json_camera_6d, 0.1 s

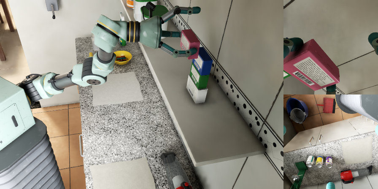R -491 160 669, -3 76 65, 53 -54 65, 142, tips 0 -82 147, 71 41 147, -71 41 147. L 141 -175 749, 100 2 9, 7 -75 -66, 103, tips 0 71 147, 48 -28 147, -46 -26 147. Camera 2069, 3 -76 -65
{"right": {"position": [-0.491, 0.160, 0.669], "rotation": [-0.848, -0.362, 0.388, 0.530, -0.542, 0.653], "gripper": 0.142, "thumb": [0.000, -0.082, 0.147], "index": [0.071, 0.041, 0.147], "middle": [-0.071, 0.041, 0.147]}, "left": {"position": [0.141, -0.175, 0.749], "rotation": [-0.052, -0.662, 0.748, 0.070, -0.749, -0.659], "gripper": 0.103, "thumb": [0.000, 0.071, 0.147], "index": [0.048, -0.028, 0.147], "middle": [-0.046, -0.026, 0.147]}}

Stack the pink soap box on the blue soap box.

{"right": {"position": [-0.491, 0.160, 0.669], "rotation": [-0.848, -0.361, 0.388, 0.530, -0.541, 0.653], "gripper": 0.142, "thumb": [0.000, -0.082, 0.147], "index": [0.071, 0.041, 0.147], "middle": [-0.071, 0.041, 0.147]}, "left": {"position": [0.174, -0.183, 0.764], "rotation": [-0.046, -0.659, 0.750, 0.083, -0.751, -0.655], "gripper": 0.088, "thumb": [0.000, 0.071, 0.147], "index": [0.032, -0.025, 0.146], "middle": [-0.031, -0.023, 0.146]}}
